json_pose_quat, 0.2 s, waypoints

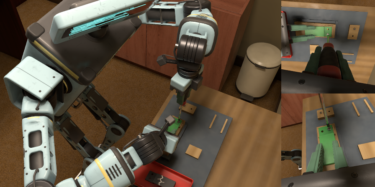R 465 -88 931, 2 79 -61, 100 -1 2, 20. L 476 -28 1058, 0 0 -100, 17 99 0, 29. Base. Camera 652 -632 1821, -31 56 -77, 88 48 0
{"right": {"position": [0.465, -0.088, 0.931], "rotation": [0.306, -0.635, -0.633, -0.319], "gripper": 0.020}, "left": {"position": [0.476, -0.028, 1.058], "rotation": [0.002, -0.084, -0.996, 0.000], "gripper": 0.029}, "base": [0.000, 0.000, 0.000]}

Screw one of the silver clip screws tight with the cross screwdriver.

{"right": {"position": [0.465, -0.088, 0.929], "rotation": [0.304, -0.636, -0.634, -0.317]}, "left": {"position": [0.476, -0.028, 1.059], "rotation": [0.003, 0.173, -0.985, 0.000], "gripper": 0.000}}
